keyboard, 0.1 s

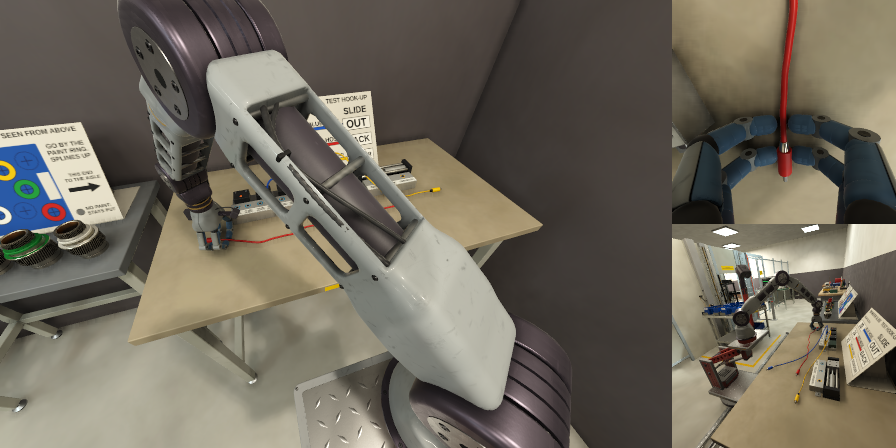R -351 535 442, -1 100 1, 3 1 -100, 10, tips 18 -14 130, 18 12 130, -18 14 131, -18 -14 131. Base. Head -17 46. Camera 532, 0 72 70, 100 0 0

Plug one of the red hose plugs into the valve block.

> x7 thumb 0 2 0 index 0 -2 0
